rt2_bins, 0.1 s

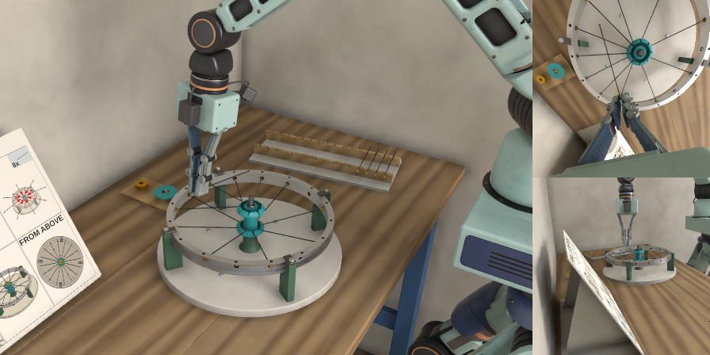R 553 205 168, 6 11 -99, -98 18 -4, 5. Base. Camera -19 967 752, 42 -75 -51, -86 -51 3

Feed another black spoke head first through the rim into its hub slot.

0 130 151 130 132 128 119 255 128 128 128
